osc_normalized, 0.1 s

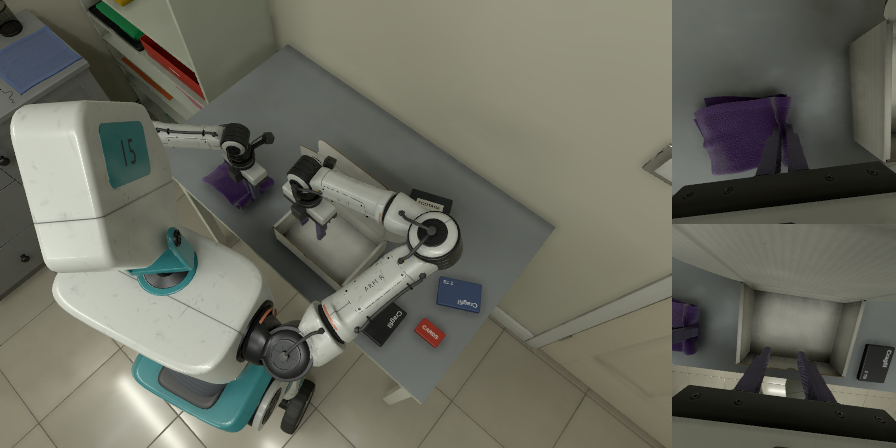R 366 -107 934, 0 0 -100, -29 -96 0, 50. L 433 126 837, 0 0 -100, -31 -95 0, 9. Base. Camera -27 -361 1932, 39 18 -90, 43 -90 0

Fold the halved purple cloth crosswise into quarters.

[0.000, 0.000, 0.000, 0.000, 0.000, 0.000, 0.22, -0.005, -0.006, -0.001, 0.000, 0.000, 0.000, 0.23, 0.000, 0.000, 0.000]
